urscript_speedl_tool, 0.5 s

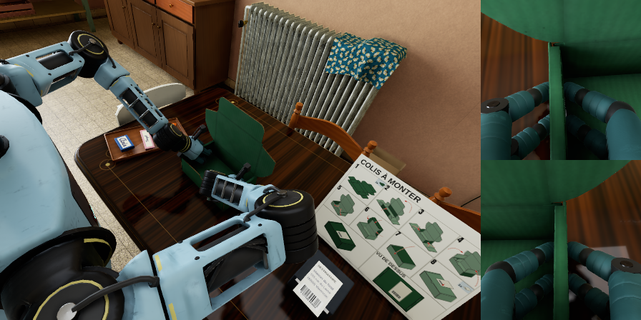R 104 685 510, 49 72 49, 70 1 -72, 5, tips 18 -10 130, 19 12 130, -19 12 129, -19 -12 128. L -51 685 670, 48 74 47, 65 6 -75, 3, tips 18 7 129, 19 -12 129, -19 -9 128, -19 11 127. Base. Camera 715, 9 72 69, 99 -13 0

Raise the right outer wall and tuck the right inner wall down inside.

speedl(in_tool([0.055, 0.000, -0.065, -0.01, -0.28, 0.00]), a=5) # right
rq_move(199) # right
set_thumb([0.000, -0.039, 0.007]) # right
set_index([0.000, 0.031, 0.007]) # right
set_middle([0.000, 0.032, 0.009]) # right
set_ring([0.000, -0.014, 0.004]) # right
speedl(in_tool([0.047, -0.009, -0.071, 0.00, -0.21, 0.01]), a=5) # left
rq_move(133) # left
set_thumb([0.000, 0.102, 0.026]) # left
set_index([-0.002, -0.116, 0.039]) # left
set_middle([-0.002, -0.110, 0.043]) # left
set_ring([-0.001, 0.106, 0.033]) # left
set_base([0.000, 0.000, 0.000])
